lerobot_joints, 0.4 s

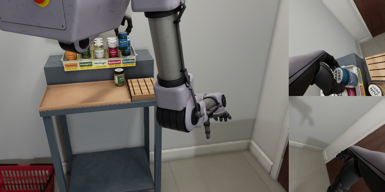R joints 3 6 72 164 28 -166, 514 -245 741, 18 -21 -96, 98 -6 20, 96, tips 15 -12 123, 26 105 124, 5 106 125, -16 106 122, -40 102 103. L joints 35 4 86 5 -83 -23, 649 304 1056, 7 21 -98, -94 33 1, 43, tips 15 -17 124, 23 -75 125, 5 -74 125, -12 -43 56, -28 -40 51. Torso joints 560. Base. Camera -425 -476 1365, 76 46 -45, 51 -86 -2
{"right_j1.pos": 2.9, "right_j2.pos": 5.9, "right_j3.pos": 72.0, "right_j4.pos": 164.2, "right_j5.pos": 27.9, "right_j6.pos": -166.3, "right_grip.pos": 100, "right_thumb_x.pos": 15.0, "right_thumb_y.pos": -12.0, "right_thumb_z.pos": 123.1, "right_index_x.pos": 25.9, "right_index_y.pos": 105.4, "right_index_z.pos": 124.4, "right_middle_x.pos": 5.0, "right_middle_y.pos": 106.3, "right_middle_z.pos": 125.3, "right_ring_x.pos": -16.1, "right_ring_y.pos": 106.2, "right_ring_z.pos": 121.7, "right_little_x.pos": -39.7, "right_little_y.pos": 102.0, "right_little_z.pos": 103.2, "left_j1.pos": 35.0, "left_j2.pos": 3.7, "left_j3.pos": 86.1, "left_j4.pos": 5.4, "left_j5.pos": -82.7, "left_j6.pos": -23.4, "left_grip.pos": 44, "left_thumb_x.pos": 14.6, "left_thumb_y.pos": -16.6, "left_thumb_z.pos": 124.4, "left_index_x.pos": 23.0, "left_index_y.pos": -74.8, "left_index_z.pos": 125.4, "left_middle_x.pos": 5.0, "left_middle_y.pos": -73.5, "left_middle_z.pos": 125.4, "left_ring_x.pos": -11.8, "left_ring_y.pos": -42.7, "left_ring_z.pos": 55.6, "left_little_x.pos": -27.7, "left_little_y.pos": -40.0, "left_little_z.pos": 51.0, "t1.pos": 560.0, "forward.pos": 0.0, "left.pos": 0.0, "turn_left.pos": 0.0}

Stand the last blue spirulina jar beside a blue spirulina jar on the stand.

{"right_j1.pos": 2.9, "right_j2.pos": 6.0, "right_j3.pos": 72.0, "right_j4.pos": 164.4, "right_j5.pos": 28.0, "right_j6.pos": -166.4, "right_grip.pos": 100, "right_thumb_x.pos": 15.0, "right_thumb_y.pos": -12.0, "right_thumb_z.pos": 123.1, "right_index_x.pos": 25.9, "right_index_y.pos": 105.4, "right_index_z.pos": 124.4, "right_middle_x.pos": 5.0, "right_middle_y.pos": 106.3, "right_middle_z.pos": 125.3, "right_ring_x.pos": -16.1, "right_ring_y.pos": 106.2, "right_ring_z.pos": 121.8, "right_little_x.pos": -39.7, "right_little_y.pos": 102.0, "right_little_z.pos": 103.2, "left_j1.pos": 41.0, "left_j2.pos": 4.5, "left_j3.pos": 71.2, "left_j4.pos": 8.6, "left_j5.pos": -73.4, "left_j6.pos": -28.1, "left_grip.pos": 29, "left_thumb_x.pos": 15.6, "left_thumb_y.pos": -29.6, "left_thumb_z.pos": 122.4, "left_index_x.pos": 23.0, "left_index_y.pos": -68.3, "left_index_z.pos": 124.4, "left_middle_x.pos": 5.0, "left_middle_y.pos": -67.1, "left_middle_z.pos": 123.6, "left_ring_x.pos": -11.6, "left_ring_y.pos": -42.2, "left_ring_z.pos": 55.7, "left_little_x.pos": -27.4, "left_little_y.pos": -39.5, "left_little_z.pos": 51.1, "t1.pos": 560.0, "forward.pos": 0.0, "left.pos": 0.0, "turn_left.pos": 0.0}
